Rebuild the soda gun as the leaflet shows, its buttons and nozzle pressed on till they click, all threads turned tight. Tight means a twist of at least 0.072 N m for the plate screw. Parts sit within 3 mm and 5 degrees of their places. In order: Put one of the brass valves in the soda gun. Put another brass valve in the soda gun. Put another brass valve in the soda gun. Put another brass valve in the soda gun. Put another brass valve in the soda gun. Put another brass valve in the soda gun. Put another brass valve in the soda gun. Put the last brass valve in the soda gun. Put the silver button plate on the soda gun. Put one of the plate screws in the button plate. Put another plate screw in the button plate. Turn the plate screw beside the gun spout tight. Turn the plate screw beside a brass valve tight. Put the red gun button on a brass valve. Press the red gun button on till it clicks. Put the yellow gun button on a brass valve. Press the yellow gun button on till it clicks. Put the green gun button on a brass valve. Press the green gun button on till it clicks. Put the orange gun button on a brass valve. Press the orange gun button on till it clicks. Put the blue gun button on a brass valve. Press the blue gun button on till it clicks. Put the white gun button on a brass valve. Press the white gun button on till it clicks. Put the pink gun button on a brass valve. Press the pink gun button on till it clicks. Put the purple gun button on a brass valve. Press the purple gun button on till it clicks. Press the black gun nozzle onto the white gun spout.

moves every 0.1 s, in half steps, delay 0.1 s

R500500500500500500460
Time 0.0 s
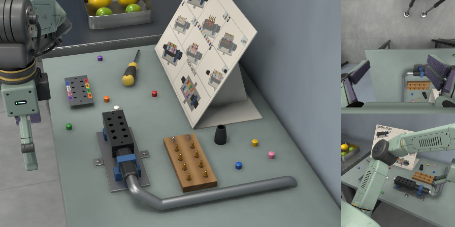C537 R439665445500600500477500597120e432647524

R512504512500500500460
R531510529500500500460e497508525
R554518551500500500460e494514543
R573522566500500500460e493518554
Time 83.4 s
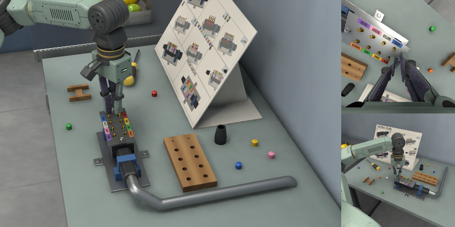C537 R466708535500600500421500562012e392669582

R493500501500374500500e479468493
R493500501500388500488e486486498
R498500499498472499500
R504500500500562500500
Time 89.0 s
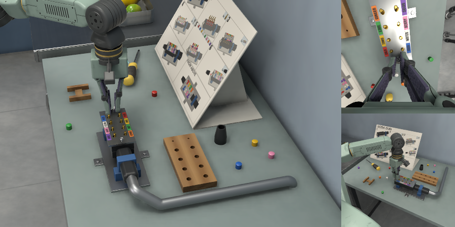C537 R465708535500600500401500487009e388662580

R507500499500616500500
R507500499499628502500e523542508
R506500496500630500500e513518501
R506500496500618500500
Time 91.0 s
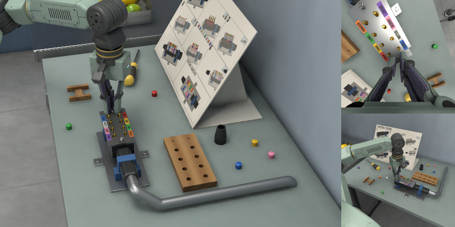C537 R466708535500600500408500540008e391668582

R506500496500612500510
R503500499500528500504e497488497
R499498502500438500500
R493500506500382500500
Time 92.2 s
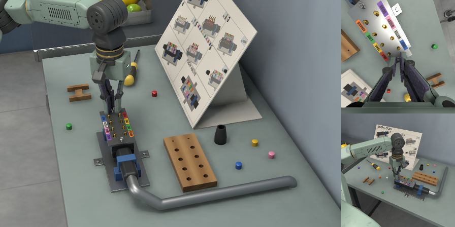C537 R466708535500600500409500541008e391668582

R504500495500612500510
R503500499500530500504e495488498
R499500502500436500500
R496500505500382500500
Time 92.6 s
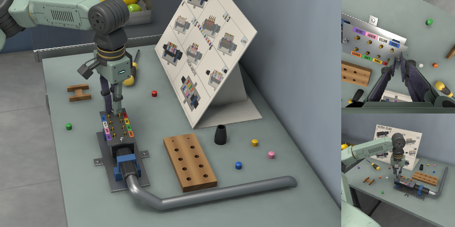C537 R467708535500600500437500577012e393671582

R492500503500372500500
R492500503500374500500e480476495
R493500501500386500488
R500500500498472499500
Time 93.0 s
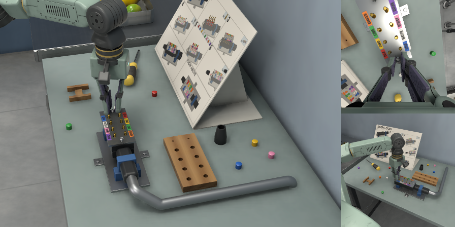C537 R465708535500600500400500500011e389663580

R504500500500562500500
R507500499500616500500
R507500499500628500500
R506500496500630500500e517528506
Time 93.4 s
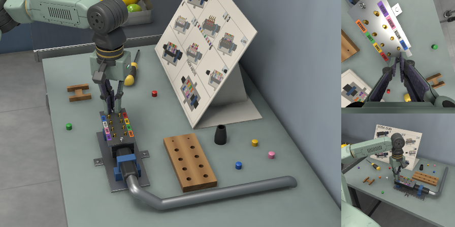C537 R466708535500600500409500541008e391667581

R504500495500610500510e509508500
R503500499500530500504
R499500502500436500500
R496500505500382500500
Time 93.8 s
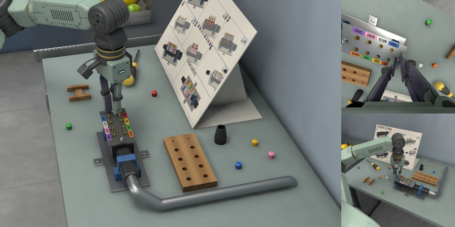C537 R466708535500600500436500577012e393670582

R492500503500374500500
R492500503501374498500e480474495
R495500502501390498488
R500500500498470499500
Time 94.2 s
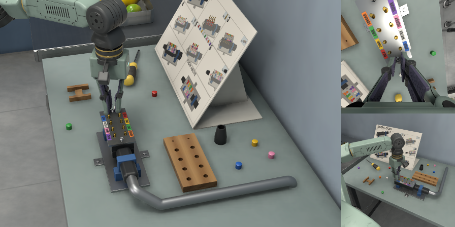C537 R465708535500600500400500500011e388663580

R504500500500564500500
R507500499500618500500
R506500496500630500500
R506500496500630500500e518526504
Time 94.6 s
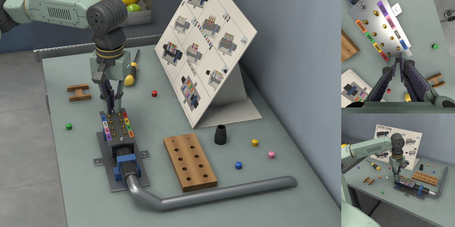C537 R466708535500600500409500540008e390667582

R504500495500620500500e512510499
R503500497500578500500
R501500498499532502500
hold
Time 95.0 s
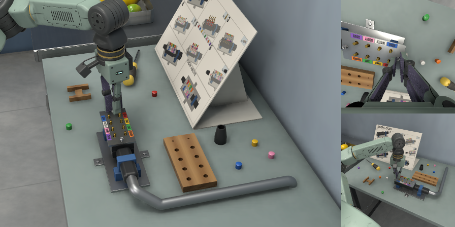C537 R466708535500600500455500589008e393671582

R500500500500500500500
R500500500500492500510
R499500502500450500504
R497500503500404500500
